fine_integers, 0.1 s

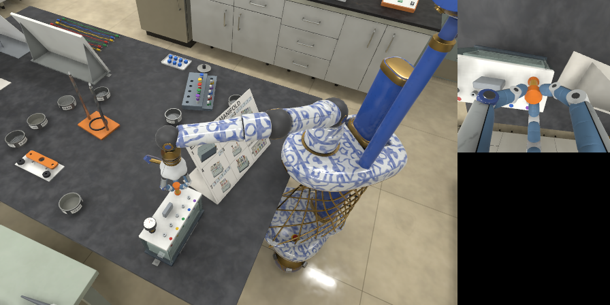R 680 76 1000, 0 0 -100, -89 -46 0, 21, tips 0 -19 146, 16 9 146, -16 10 146. Base. Camera 703 685 1924, -21 -59 -78, -96 29 4
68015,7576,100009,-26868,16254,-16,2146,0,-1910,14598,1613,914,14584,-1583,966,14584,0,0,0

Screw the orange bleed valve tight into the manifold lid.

68013,7603,100071,-26347,17074,-10,2231,0,-2014,14604,1719,965,14588,-1685,972,14586,28,3,0
